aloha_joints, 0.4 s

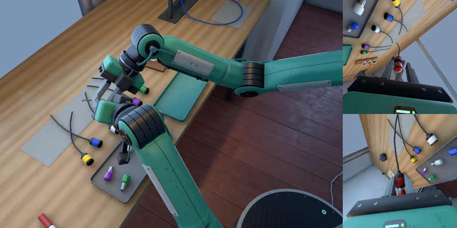R joints 59 2 -27 73 -135 78 93, 796 20 1005, 47 58 -66, -65 -27 -71, 25. L joints 47 4 -21 94 -155 76 137, 769 48 1025, 74 -43 -52, 67 44 60, 35. Torso joints 581. Camera 457 411 1578, 20 -57 -80, -95 -33 0
[0.815, 0.068, -0.366, 1.646, -2.707, 1.332, 2.383, 0.32, 1.022, 0.037, -0.475, 1.278, -2.361, 1.360, 1.622, 0.22, 0.581]

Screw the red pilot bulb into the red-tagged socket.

[0.814, 0.069, -0.366, 1.648, -2.706, 1.332, 2.381, 0.16, 1.022, 0.037, -0.476, 1.278, -2.362, 1.360, 1.622, 0.12, 0.581]
